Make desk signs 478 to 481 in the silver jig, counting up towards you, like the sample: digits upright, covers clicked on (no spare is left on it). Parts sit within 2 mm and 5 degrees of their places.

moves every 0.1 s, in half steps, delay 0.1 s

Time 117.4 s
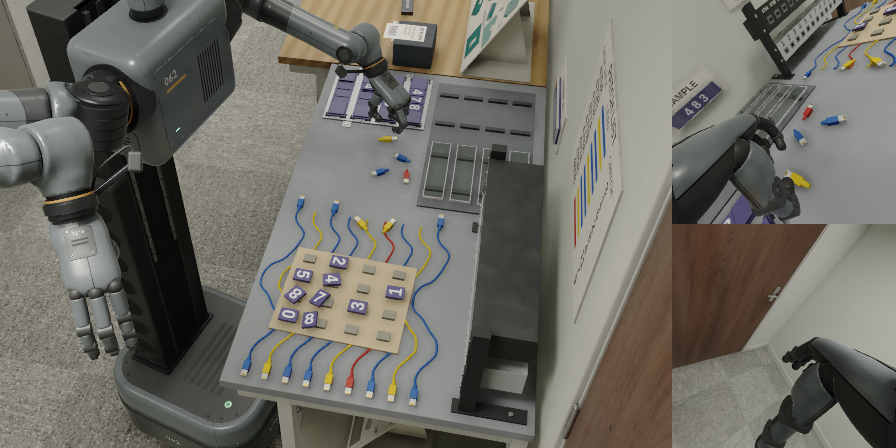C547 R424703402500600500531500405096t517487622i529606623m506607625r482607621e339676465 L527810615495600495425500566023t517481608i526426609m506457574r487460566e432739665

L493500373501538498500
L486500374500538500500
L481500376498540499500
L476500378499540497500
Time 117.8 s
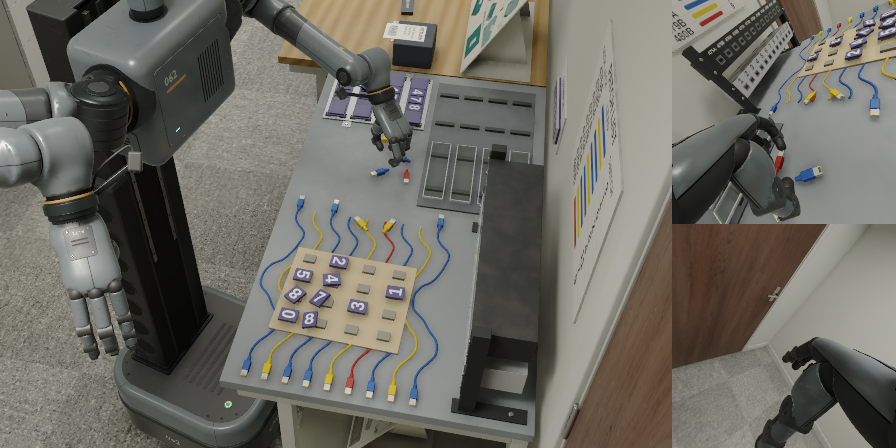C547 R424703402500600500531500405096t517487622i529606623m506607625r482607621e339676465 L524810587495600498449500586023t517481608i526426609m506457574r487460566e446744663

L469500377501538498500e558538465
L463500377498538499500e558540457
L459500379498540499500e558538452
L455500384498540499500e556538447
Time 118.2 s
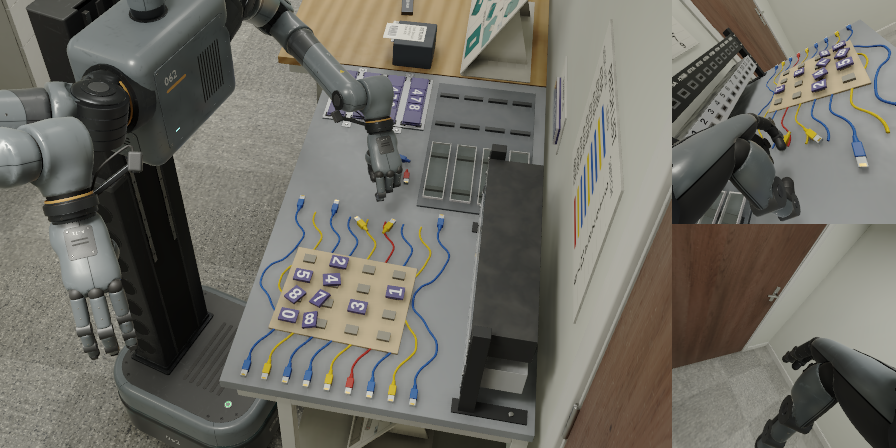C547 R424703402500600500531500405096t517487622i529606623m506607625r482607621e339676465 L516810560496600500477500597023t517481608i526426609m506457574r487460566e460752654

L448500385498538499500
L443498387499538497500
L437498389499540497500
L433500389498540499500
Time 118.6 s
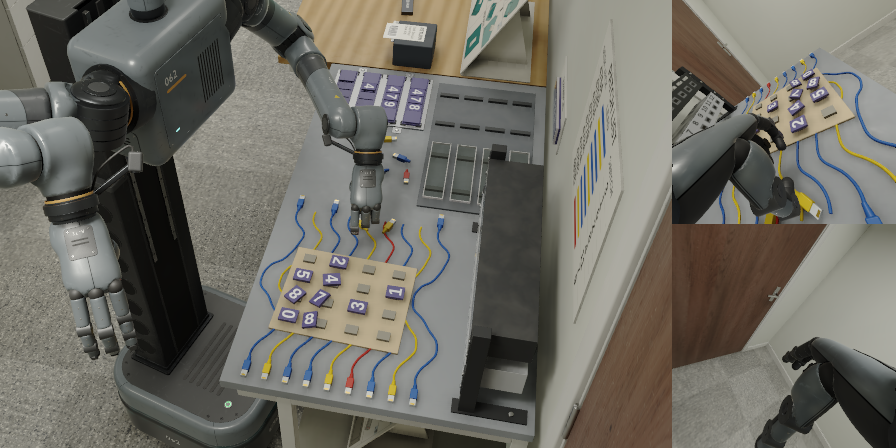C547 R424703402500600500531500405096t517487622i529606623m506607625r482607621e339676465 L505810538498600500503500600023t517481608i526426609m506457574r487460566e468758643

L429500392498540499500
L428498400498538499500e530526412
L428498404498538499500e524522412
L430502414498534499500
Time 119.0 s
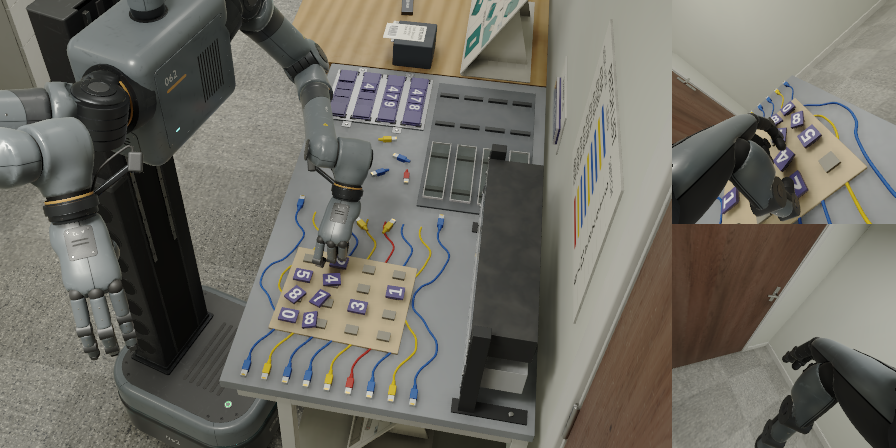C547 R424703402500600500531500405096t517487622i529606623m506607625r482607621e339676465 L488810512499600500536500593023t517481608i526426609m506457574r487460566e479766620

L436506428498528499500
L449512445498522499500
L460516459499516502500
L474520475499508502500
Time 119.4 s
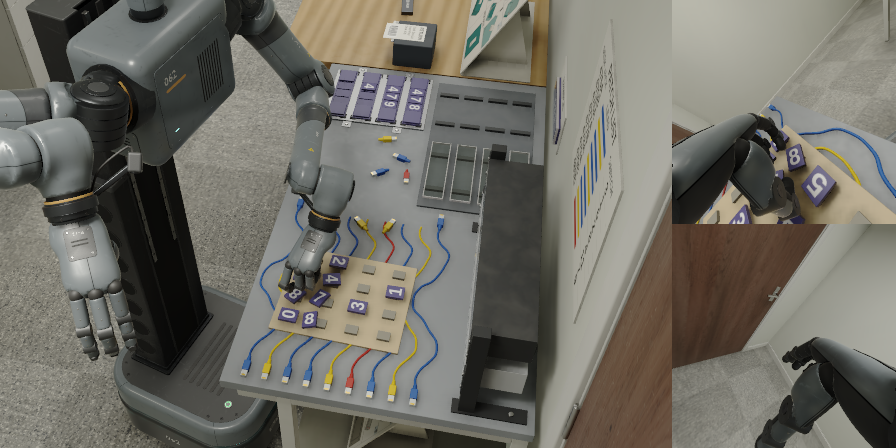C547 R424703402500600500531500405096t517487622i529606623m506607625r482607621e339676465 L477812500500600500552500586023t517481608i526426609m506457574r487460566e481767608

L488522488498504499500
L495516496
hold
hold
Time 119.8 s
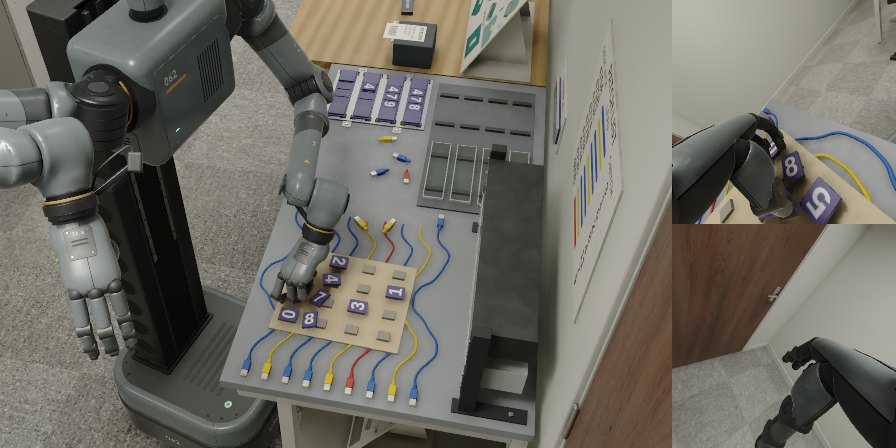C547 R424703402500600500531500405096t517487622i529606623m506607625r482607621e339676465 L474816497500600500554500584023t517481608i526426609m506457574r487460566e481768604

L500508500
L499518497497500501500
L499518497
L500514500
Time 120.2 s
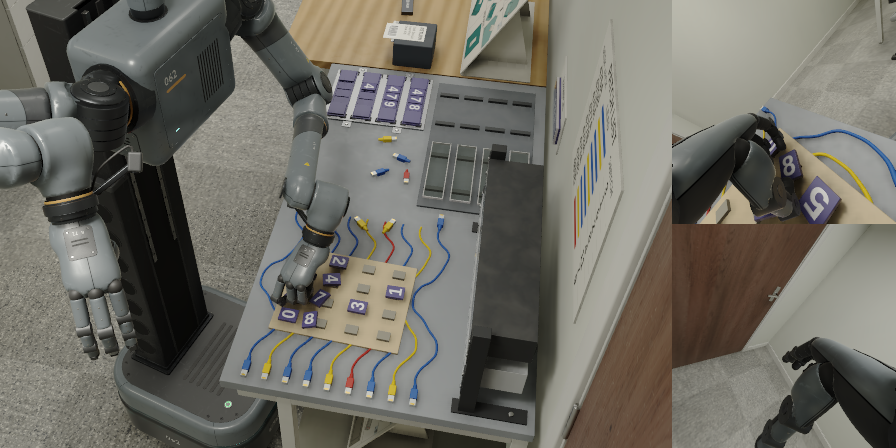C547 R424703402500600500531500405096t517487622i529606623m506607625r482607621e339676465 L474819497499600499554501584023t517481608i526426609m506457574r487460566e480768604

hold
hold
hold
hold
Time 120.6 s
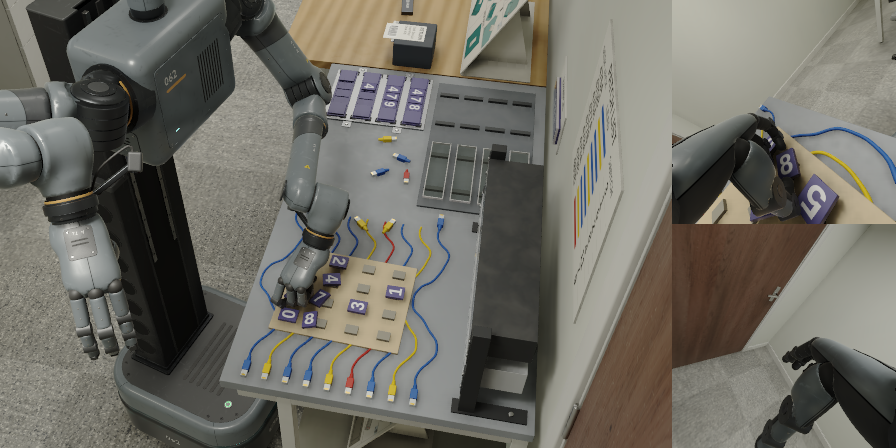C547 R424703402500600500531500405096t517487622i529606623m506607625r482607621e339676465 L474820497499600499554502584023t517481608i526426609m506457574r487460566e480768604

hold
L499502502
hold
hold
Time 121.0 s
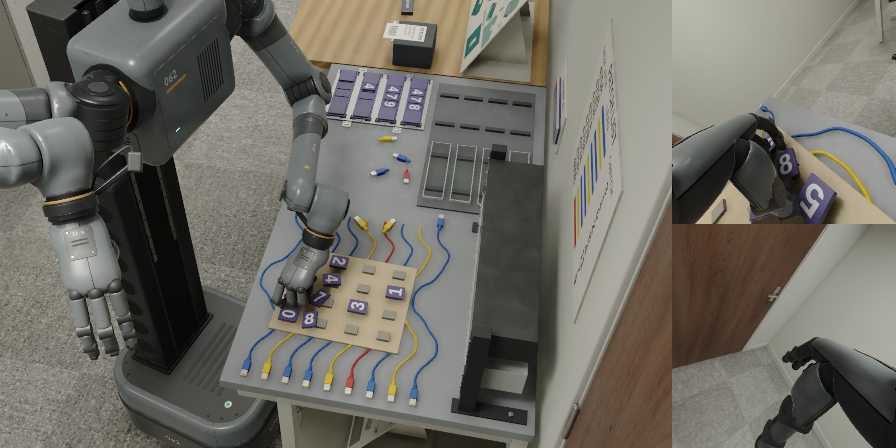C547 R424703402500600500531500405096t517487622i529606623m506607625r482607621e339676465 L474820497499600499554502584023t517481608i526426609m506457574r487460566e480768604

Lt501500500
hold
hold
hold
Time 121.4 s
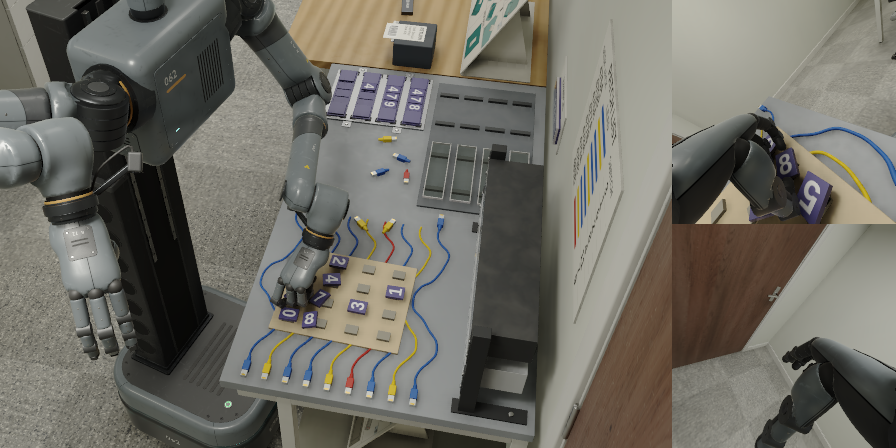C547 R424703402500600500531500405096t517487622i529606623m506607625r482607621e339676465 L474820497499600499554501584023t517481608i526426609m506457574r487460566e480768604

hold
Lt500499500
Li500501500
Lt500495500i499505500
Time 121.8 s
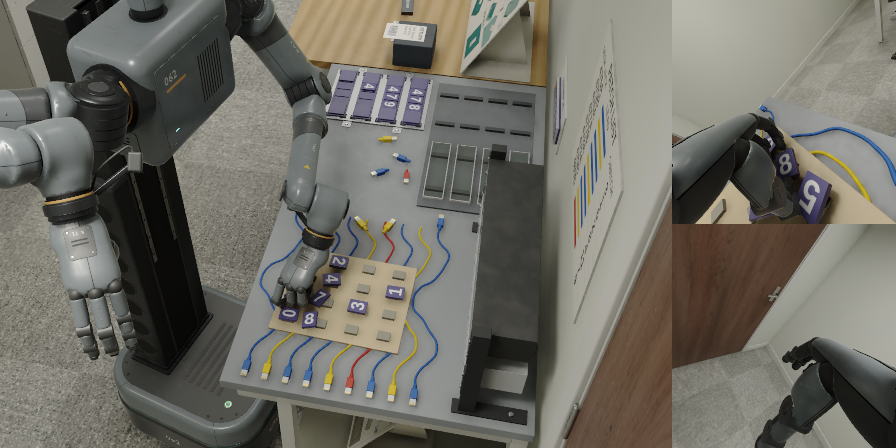C547 R424703402500600500531500405096t517487622i529606623m506607625r482607621e339676465 L474820497500600499554501584022t517481608i526427609m506457574r487460566e480768604

hold
Lt500498500i500502500
Li500502499
Lt501497499i500504498m500500498r500500498
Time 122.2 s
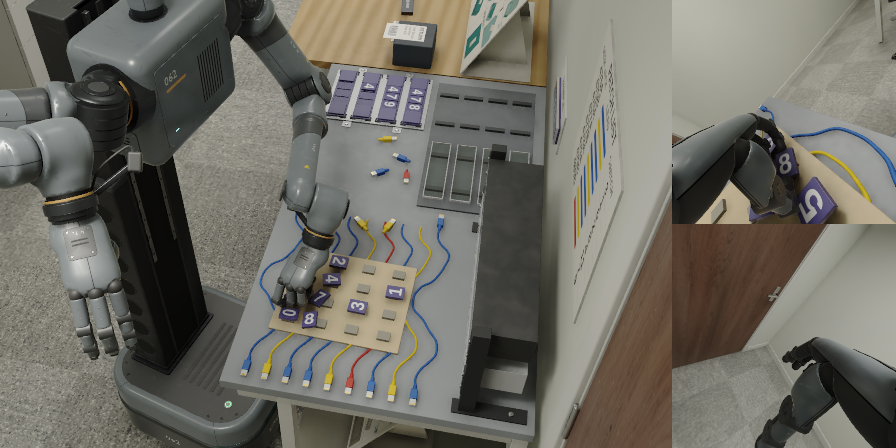C547 R424703402500600500531500405096t517487622i529606623m506607625r482607621e339676465 L474820497499600499554501584019t517479608i526429609m506457574r487460566e480768604

L502500501t501495498i500506497m500500497r500500497
L502488501m500500497r500500497
L504472502500498500500i500505499m500500497r500500497
L516460514500492500500t501495499m500500497r500500497
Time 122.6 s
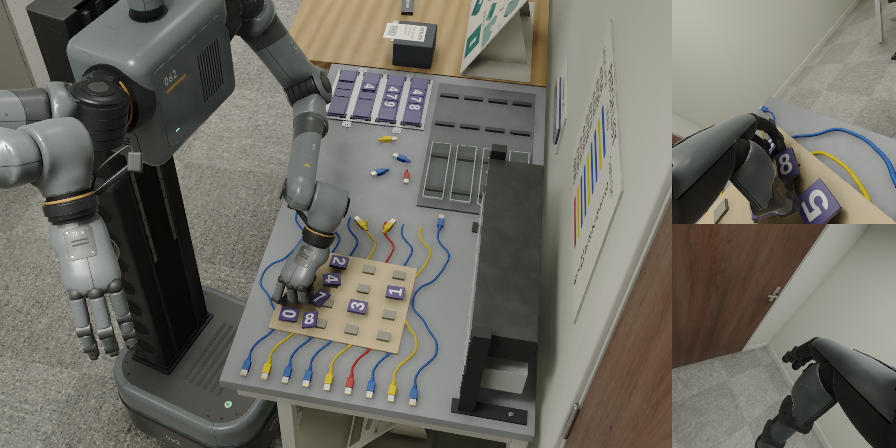C547 R424703402500600500531500405096t517487622i529606623m506607625r482607621e339676465 L474817497499600499553501584018t517478607i526430608m506457571r487460563e480768605

L535456534500484500500t501494499i500506499m500500497r500500497
L552460558500474500500t501493498m500500497r500500497
L567472578500466500500e483492578
L577482591500462500500i500506498m500500497r500499498e474488587
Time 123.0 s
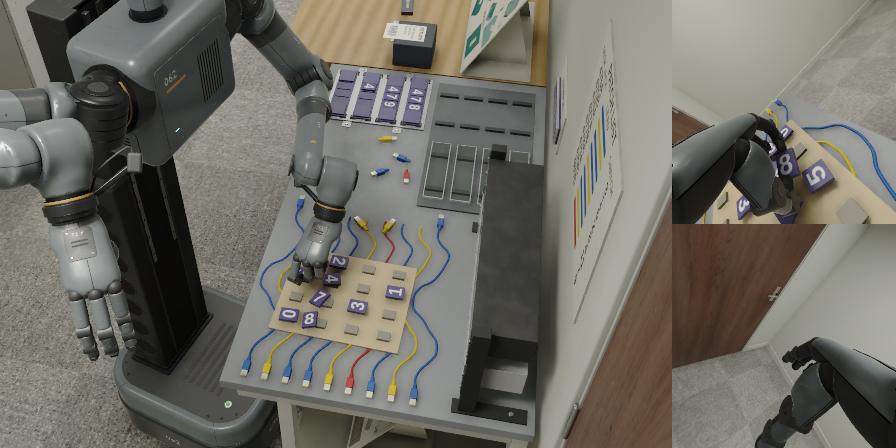C547 R424703402500600500531500405096t517487622i529606623m506607625r482607621e339676465 L483809507500600498540501592018t517478608i526430609m506456567r487460559e480767613

L578490596502460501500e470482588
L574496601502460501500e465478585
L570500601500460500500m500499498r500499499
L566500604501460498500
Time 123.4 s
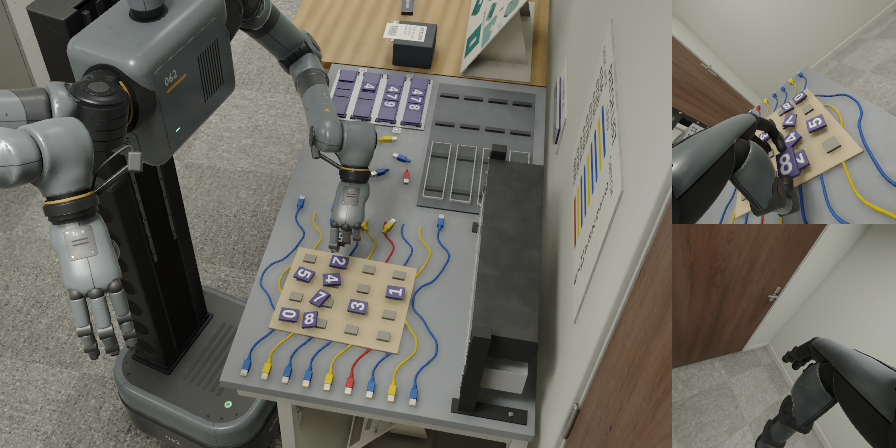C547 R424703402500600500531500405096t517487622i529606623m506607625r482607621e339676465 L502807531500600498507502600018t517478608i526430609m506456565r487458558e471762637

L561500610503460499500
L556502612502460501500
L551500612500460500500e442466559
L547500617501460498500e436468552
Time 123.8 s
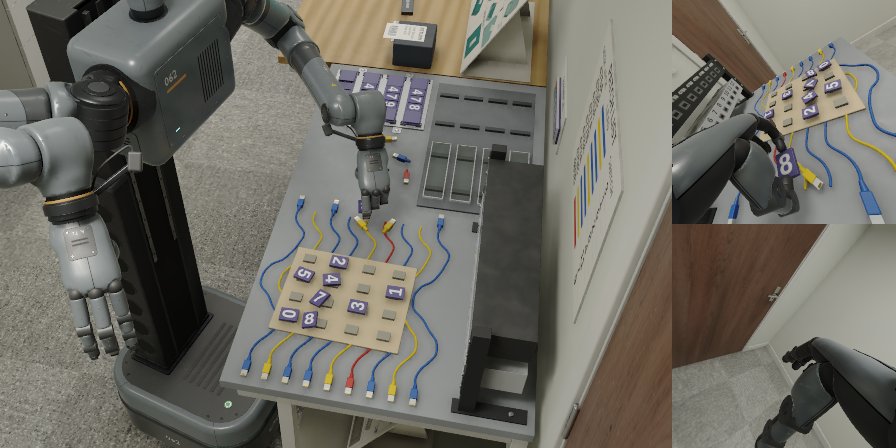C547 R424703402500600500531500405096t517487622i529606623m506607625r482607621e339676465 L513807552500600499479501598019t517478608i526430609m506455563r487458557e463755649

L540500618503460499500e435468545
L534500620502460501500
L529502622502460501500
L523502621503460499500
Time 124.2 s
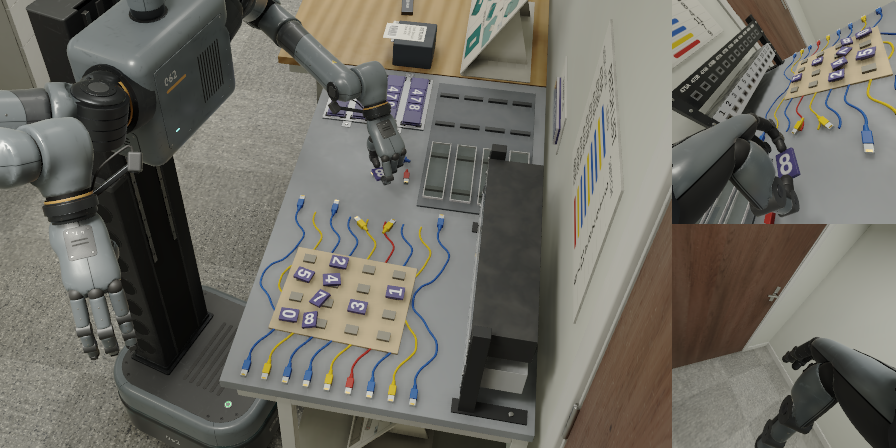C547 R424703402500600500531500405096t517487622i529606623m506607625r482607621e339676465 L523807582500600499447501585019t517478608i526430609m506455563r487458557e445746661

L517502623503458499500
L510502624500460500500
L505500626500460500500
L499500625502460501500e432488495
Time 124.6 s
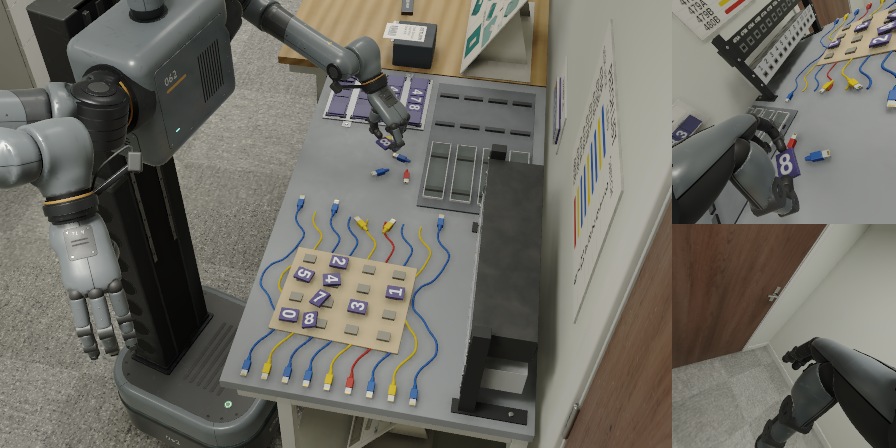C547 R424703402500600500531500405096t517487622i529606623m506607625r482607621e339676465 L526807609500600499424501565019t517478608i526430609m506455563r487458557e430740665

L494502625502458501500e436492490
L489502623503460499500
L484502623503460499500
L479504620500460500500
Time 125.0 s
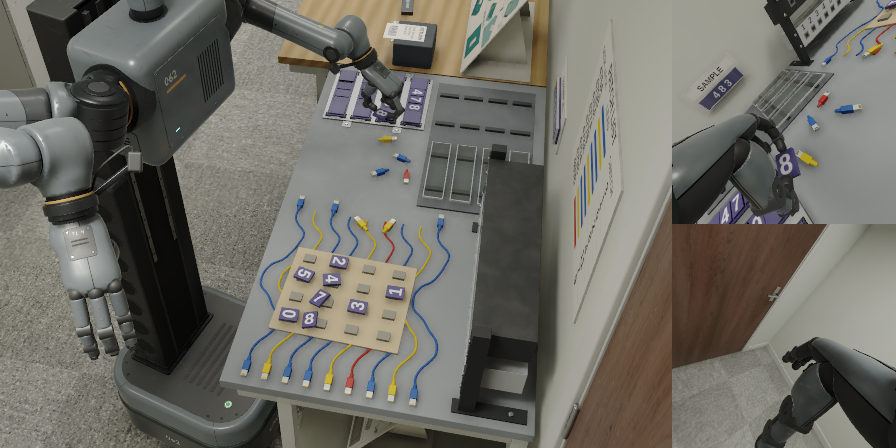C547 R424703402500600500531500405096t517487622i529606623m506607625r482607621e339676465 L524807637500600500408500538019t517478608i526430609m506455563r487458557e417737663

L475508619500460500500
L473514609502464501500
L475520592502468501500
L479528572502474501500
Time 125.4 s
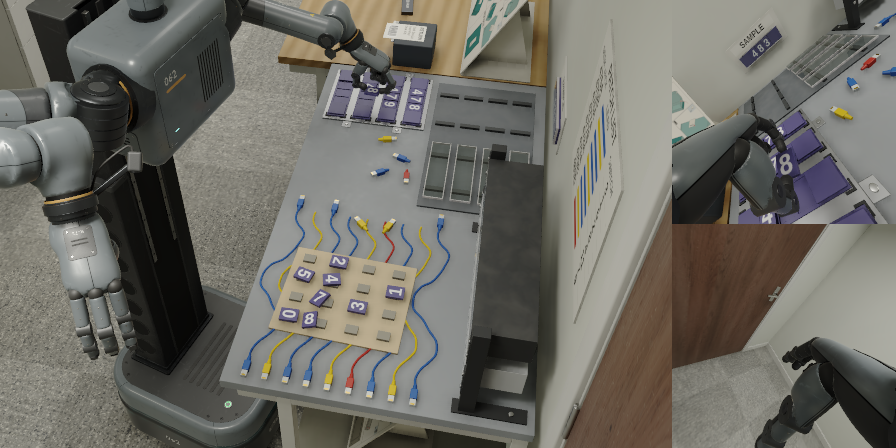C547 R424703402500600500531500405096t517487622i529606623m506607625r482607621e339676465 L518810661500600499401500511019t517478608i526430609m506455563r487458557e409737659

L484536552500482500500
L490536531500490500500
L496532514
L498522504
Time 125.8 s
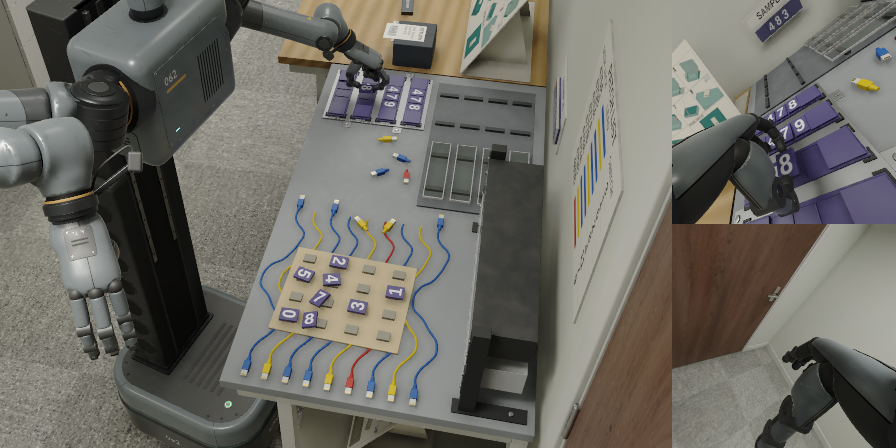C547 R424703402500600500531500405096t517487622i529606623m506607625r482607621e339676465 L516818669500600499400500502019t517478608i526430609m506455563r487458557e409740657

hold
hold
L501500498
hold
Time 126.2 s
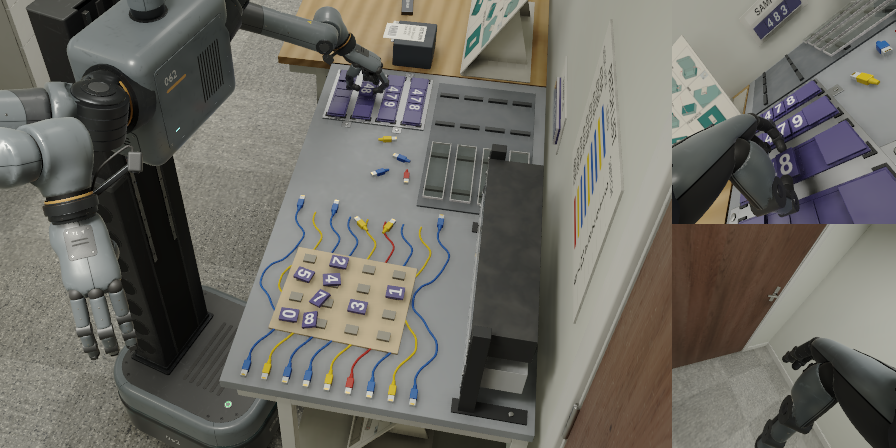C547 R424703402500600500531500405096t517487622i529606623m506607625r482607621e339676465 L516819669500600499400500502019t517478608i526430609m506455563r487458557e409740657

L500500500501498503500
L503500499504500506500
L505502498505502509500
L503506499503500508500
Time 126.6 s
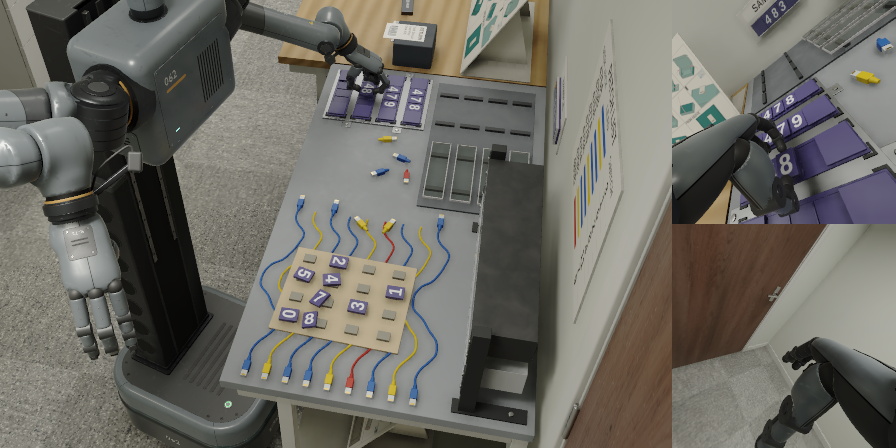C547 R424703402500600500531500405096t517487622i529606623m506607625r482607621e339676465 L516819669497600501400497502019t517478608i526430609m506455563r487458557e410741657

L503510499
L503510499
L500506500
hold
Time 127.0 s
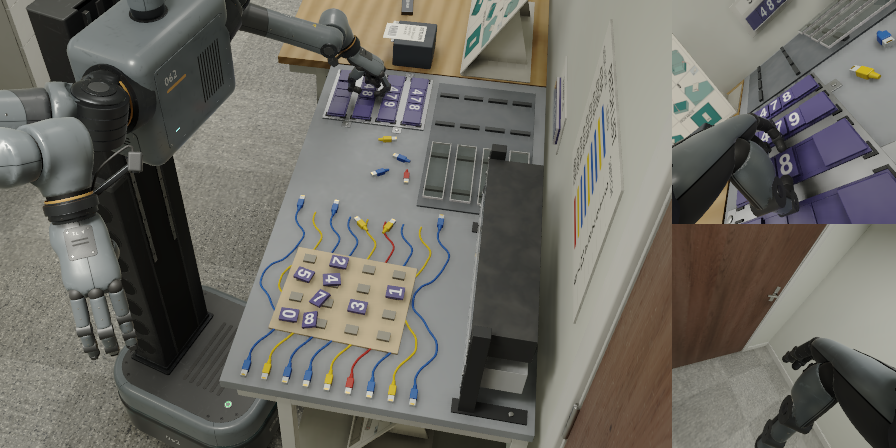C547 R424703402500600500531500405096t517487622i529606623m506607625r482607621e339676465 L517821669494600502400494502019t517478608i526430609m506455563r487458557e412742657

hold
Lt501495499i500505499r500499499
Lt500499500i500501500r500500499
L500498500t500501500i500499500r500501500
L500496500t500502500i500498500r500501501
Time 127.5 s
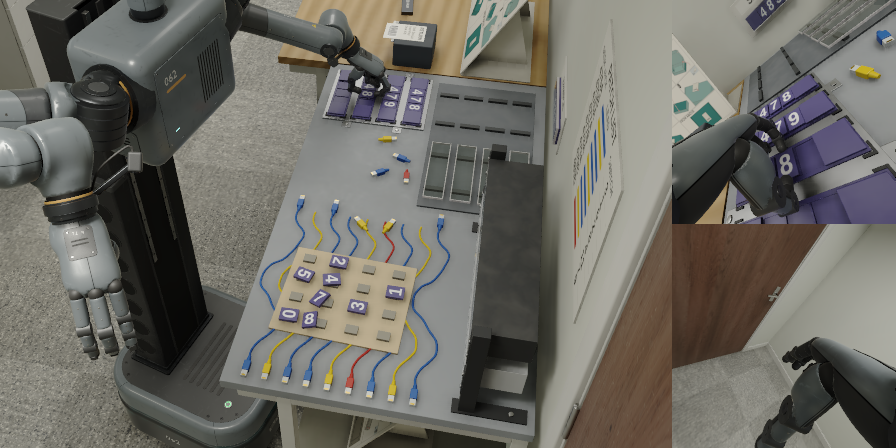C547 R424703402500600500531500405096t517487622i529606623m506607625r482607621e339676465 L516821669494600502400494502019t517478608i526430609m506455563r486458556e412742657

L502484496500502500500t500502500i500498500
L504470486500506500500t500502500i500497500m500500501r500500501
L510462460500520500500i500498500m500501505r500501505
L519460432498534499500m500502507r500501505
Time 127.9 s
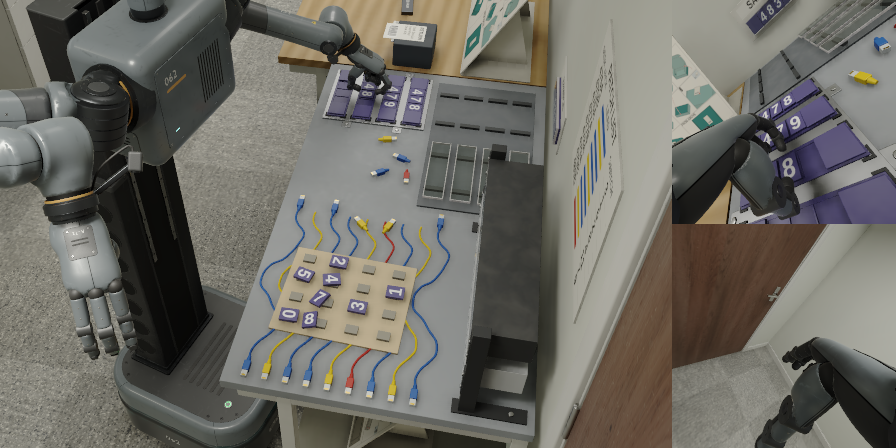C547 R424703402500600500531500405096t517487622i529606623m506607625r482607621e339676465 L517816666494600502400494506023t517481608i526427609m506456564r487458558e411739659

L524470403498546499500m500501507r500501506
L526480384500554500500m500499506r500500505
L525488377500558500500m500499504
L520494372498560499500r500500502
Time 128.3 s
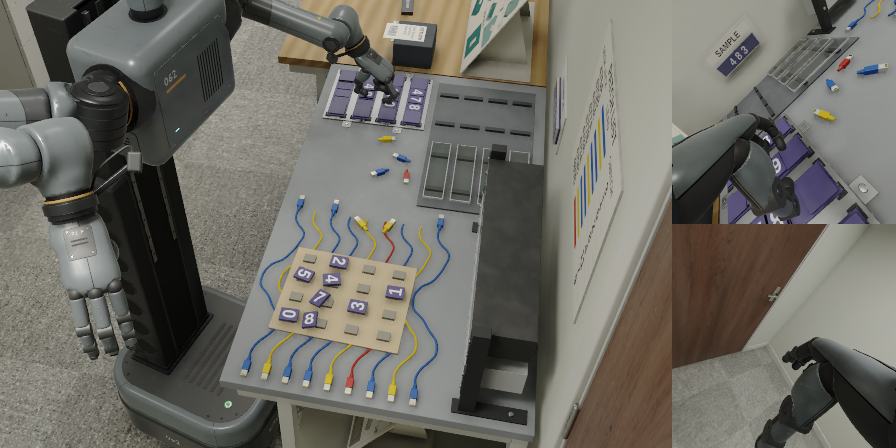C547 R424703402500600500531500405096t517487622i529606623m506607625r482607621e339676465 L522810644496600504409495541023t517481608i526426609m506456573r487460565e420733665

L516498371498560499500m500500501
L512500371498558499500
L507500368498560499500
L502500368497560501500
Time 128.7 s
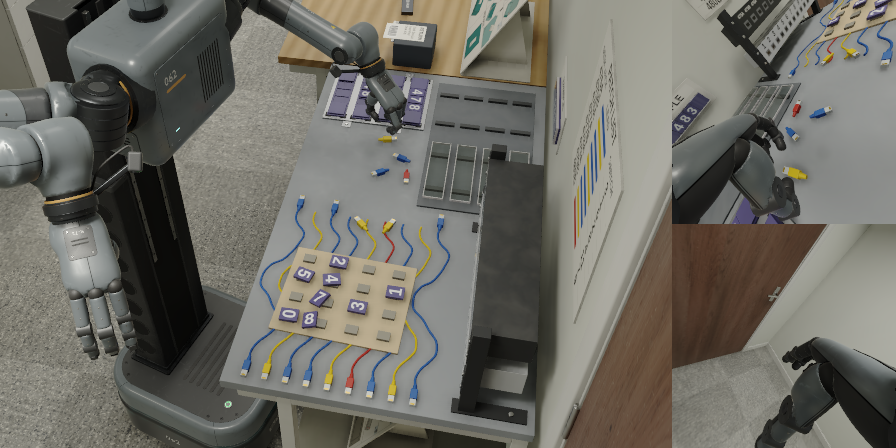C547 R424703402500600500531500405096t517487622i529606623m506607625r482607621e339676465 L524810619498600505432495574023t517481608i526426609m506456574r487460567e433733668

L497498370497560501500e590518487
L491498370497560501500
L485500372496558500500
L482500370496560500500
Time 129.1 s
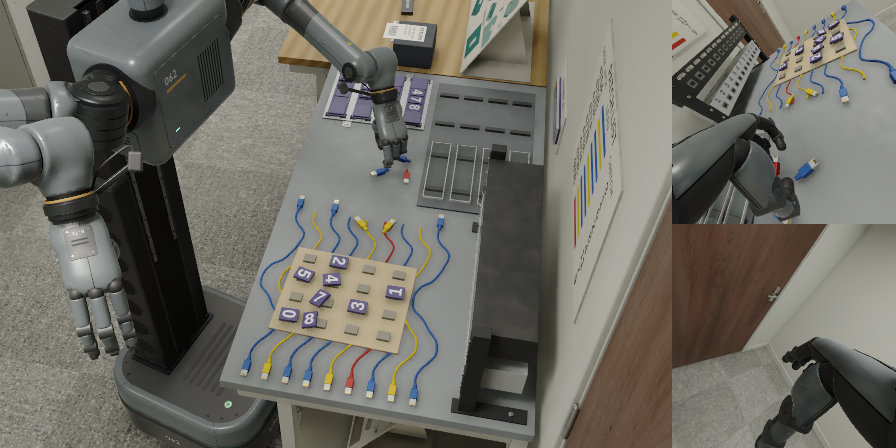C547 R424703402500600500531500405096t517487622i529606623m506607625r482607621e339676465 L523810587500600504478496597023t517481608i526426609m506456574r487460567e458738664

L474500371497560501500
L467498372497560501500
L462498374497558501500
L458498374497558501500
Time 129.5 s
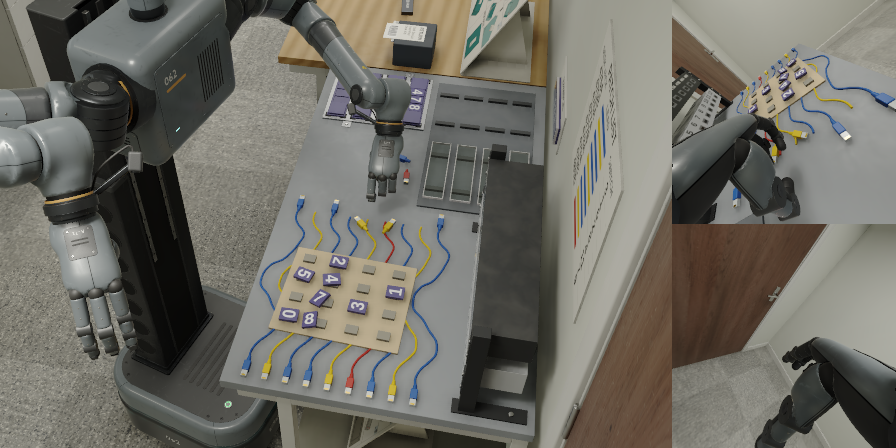C547 R424703402500600500531500405096t517487622i529606623m506607625r482607621e339676465 L516810559502600502524497597023t517481608i526426609m506456574r487460567e476747649

L453500379497560501500e565546400
L448498381499560502500e557540392
L441498382499560502500
L438498387497558501500
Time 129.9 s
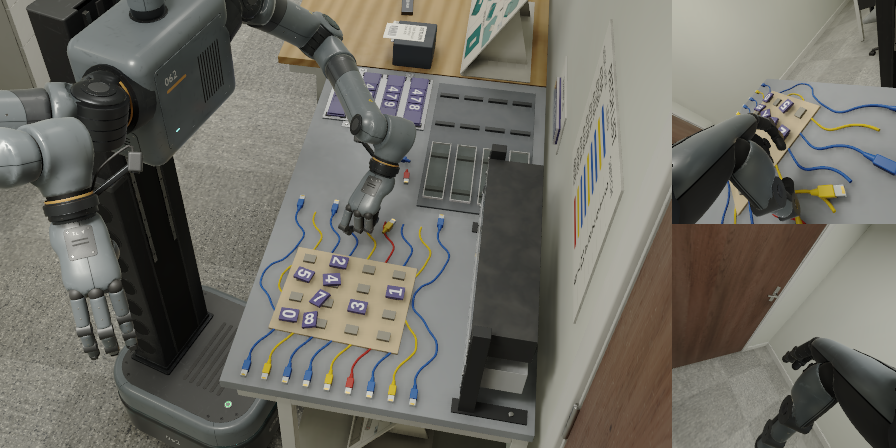C547 R424703402500600500531500405096t517487622i529606623m506607625r482607621e339676465 L505810532501600501565498576023t517481608i526426609m506456574r487460567e490755625

L433500389497558501500
L429498392499558502500
L426498394500558500500
L423498400500558500500
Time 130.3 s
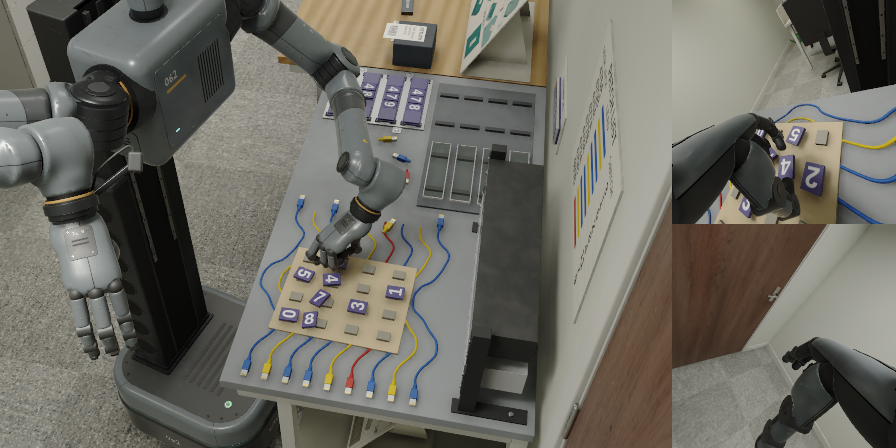C547 R424703402500600500531500405096t517487622i529606623m506607625r482607621e339676465 L492810511501600500589500545023t517481608i526426609m506456574r487460567e496757604

L427500411499552502500
L434504425499544502500
L446510441497534501500
L457516455498524499500
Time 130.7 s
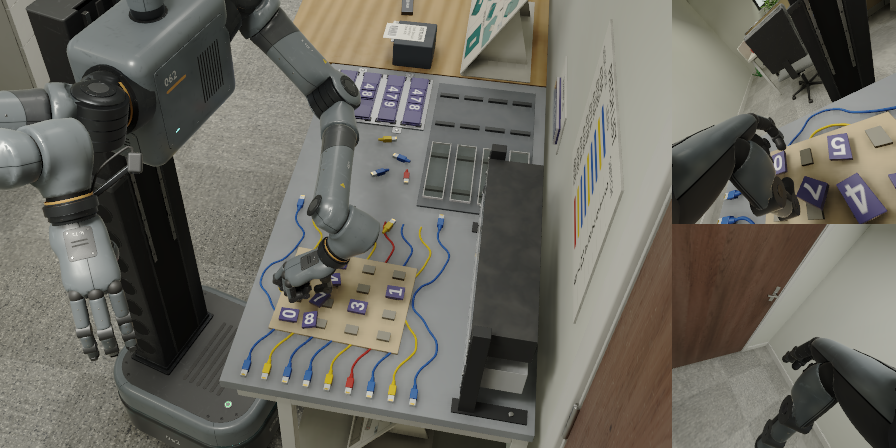C547 R424703402500600500531500405096t517487622i529606623m506607625r482607621e339676465 L477811490500600500600500506023t517481608i526426609m506456574r487460567e494753575

L473522472500514500500
L489522486
L495514496
L500504500498500499500
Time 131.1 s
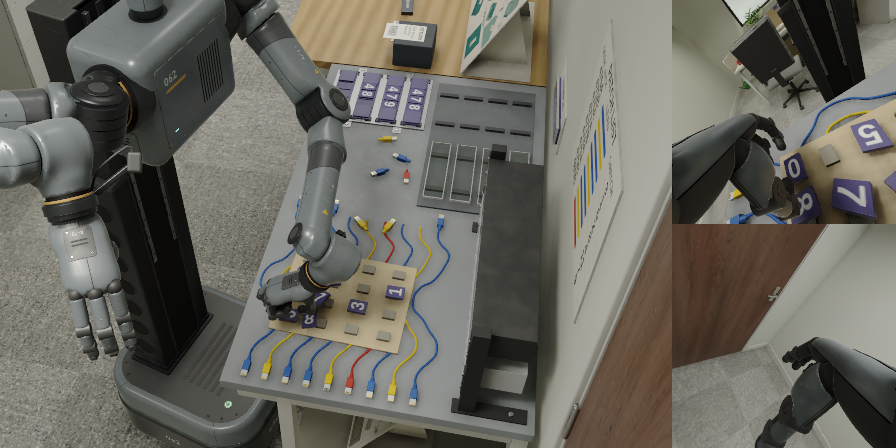C547 R424703402500600500531500405096t517487622i529606623m506607625r482607621e339676465 L470816483499600500600501493023t517481608i526426609m506456574r487460567e489752564

hold
hold
L499508502500496500500
L501514503500492500500
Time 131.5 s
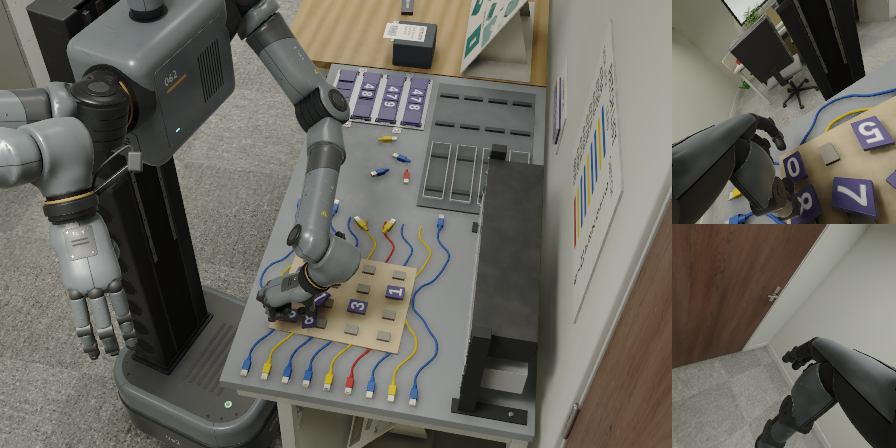C547 R424703402500600500531500405096t517487622i529606623m506607625r482607621e339676465 L470816483500600499600500493023t517481608i526426609m506456574r487460567e489752564

L503516504500492500500
L503514504499492502500
L501512503
L500508500
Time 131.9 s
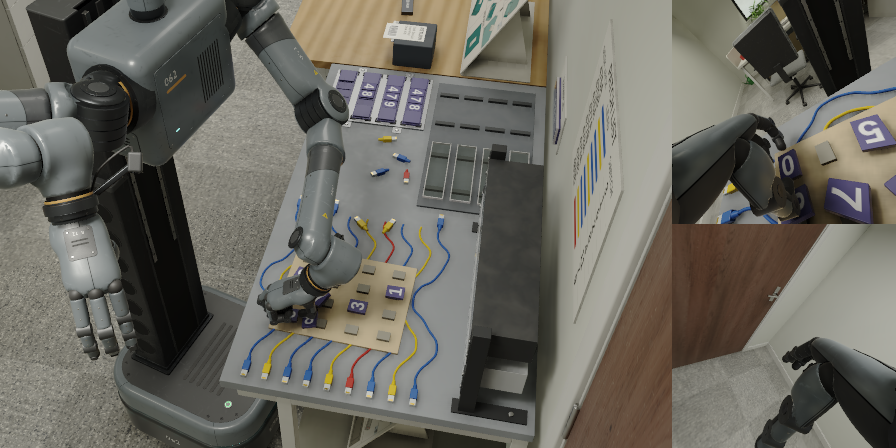C547 R424703402500600500531500405096t517487622i529606623m506607625r482607621e339676465 L470819484499600499600501500023t517481608i526426609m506456574r487460567e488753566

hold
hold
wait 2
Lt501495500i500505500
L500502500501498498500
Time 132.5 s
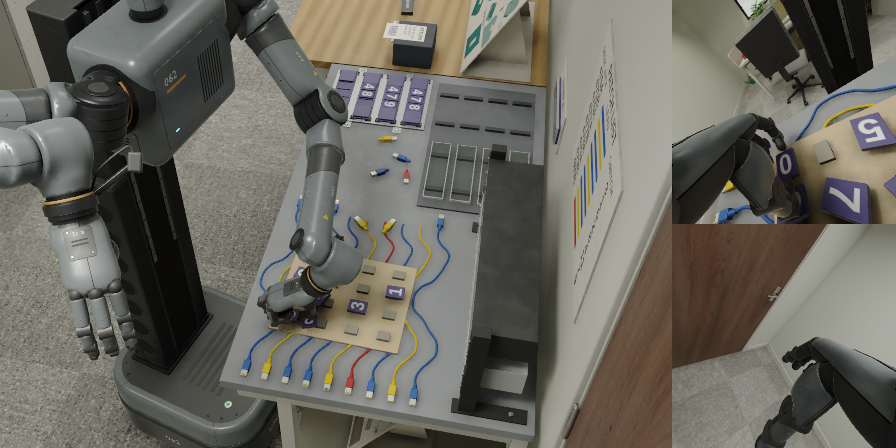C547 R424703402500600500531500405096t517487622i529606623m506607625r482607621e339676465 L470820484499600499600501500023t517481608i526427609m506456574r487460567e488753566

Li499505500
L500500500500500500500t500500499i500502499
Lt501498499i500504498m500500498r500500498
L500496500t501495498i500506497m500500497r500500497
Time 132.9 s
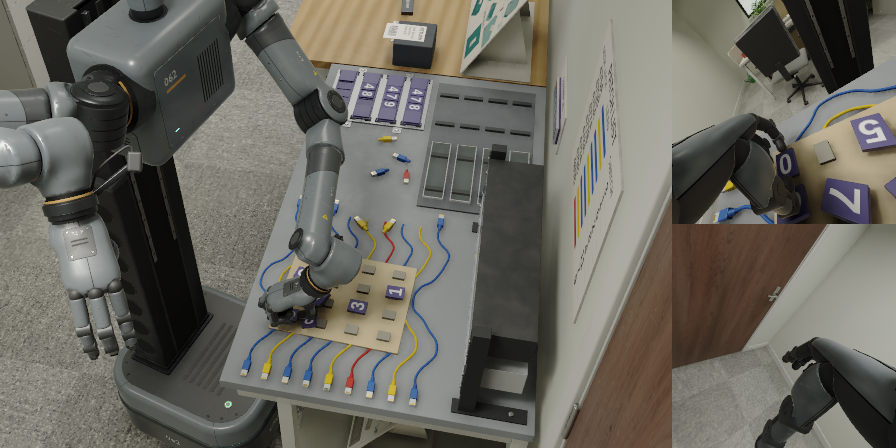C547 R424703402500600500531500405096t517487622i529606623m506607625r482607621e339676465 L470820484499600499600501500020t517479608i526430609m506456574r487460566e488754566

L501482503m500500497r500500497
L502466510t500494499m500500497r500500497
L508456535t500493498i499506498m500500497r500500497
L517456563m500500497r500500497
